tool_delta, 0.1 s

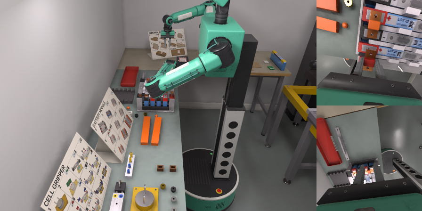R 85 706 1989, 1 100 0, 100 -1 -4, 26. L 93 906 1577, -1 100 1, 3 -1 100, 30. Base. Camera 1056, 1 55 84, 100 -1 0

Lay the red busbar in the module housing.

R500500500 L500499502500500500487
